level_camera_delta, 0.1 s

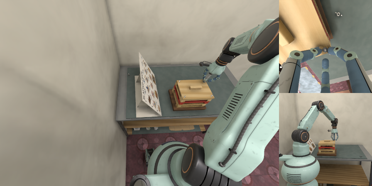R 477 544 465, 0 100 1, 76 -1 64, 22, tips 0 -19 146, 14 7 148, -20 11 146. Base. Camera 737, 0 84 54, 100 0 0

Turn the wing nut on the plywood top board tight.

R499500496500546501485t500500500i494500496m500500500 B500500500
